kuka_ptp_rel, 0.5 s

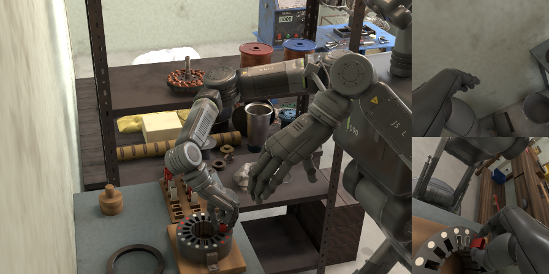R joints 79 28 -95 81 118 -81 -111, 409 -78 80, 8 12 -99, -91 42 -2, 5, tips 16 33 124, 16 62 125, 7 45 63, -10 43 55, -22 42 51. L joints 105 55 -63 113 82 -103 54, 424 240 431, 0 0 -100, -100 0 0, 96, tips 15 12 123, 21 -106 124, 4 -106 125, -13 -107 122, -28 -104 102. Torso joints 351. Camera 806 901 964, -29 -81 -50, -94 34 0

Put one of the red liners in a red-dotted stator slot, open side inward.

R: PTP_REL {A1 -0.15, A2 0.01, A3 -0.02, A4 0.03, A5 -0.11, A6 0.11, A7 -0.03}
R: GRIP(10.8)
R: SET_thumb({thumb_x -0.8, thumb_y -4.8, thumb_z 0.2})
R: SET_index({index_x 0.0, index_y 5.5, index_z 0.2})
